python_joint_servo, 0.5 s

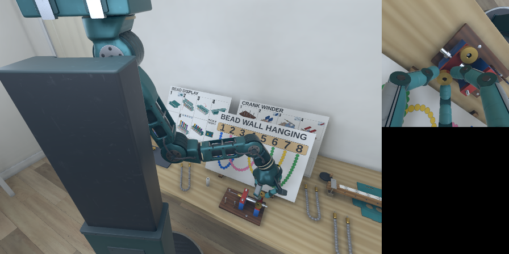R joints 87 15 85 -11 -61 -164, 86 -454 84, -1 0 -100, 20 98 0, 22, tips 0 -20 153, 16 9 153, -18 10 153. Torso joints 840. Base. Camera -426 -240 738, 83 10 -56, 10 -99 -3
arm.servo_j([1.514, 0.257, 1.488, -0.193, -1.070, -2.857])
arm.gripper.move(0.022)
arm.move_thumb(0.000, -0.020, 0.153)
arm.move_index(0.016, 0.009, 0.153)
arm.move_middle(-0.018, 0.010, 0.153)
torso.move(0.840)
base.move(0.000, 0.000, 0.000)

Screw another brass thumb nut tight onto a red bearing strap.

arm.servo_j([1.412, 0.373, 1.307, -0.649, -1.411, -1.942])
arm.gripper.move(0.005)
arm.move_thumb(0.000, -0.009, 0.149)
arm.move_index(0.003, 0.002, 0.147)
arm.move_middle(-0.005, 0.003, 0.147)
